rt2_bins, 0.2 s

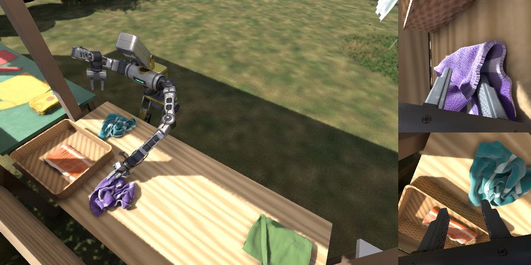R 357 -144 1085, 31 -1 -95, -70 67 -24, 47. L 728 279 839, 74 -41 -53, -46 25 -85, 37. Base. Camera 991 960 1936, -59 -29 -75, -50 86 6

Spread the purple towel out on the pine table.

0 128 128 128 128 128 128 147 131 126 128 128 128 128 169 128 128 128
